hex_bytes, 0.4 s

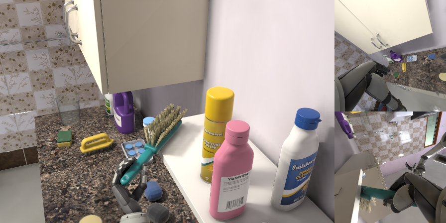R -62 523 644, 41 -64 65, -87 -7 48, 16, tips 12 27 104, 13 55 105, 2 55 105, -11 49 102, -23 50 92. L -544 328 867, 0 100 0, -41 0 -91, 81, tips 13 10 103, 18 -89 104, 3 -89 105, -11 -90 102, -24 -88 86. Camera 1877, 0 50 86, 100 -1 0

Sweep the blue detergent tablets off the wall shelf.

67683694698E7929C3FE17F580180C800800800800800800800800800800800800800800800800800800000800800800800800800800800800800800800800800800
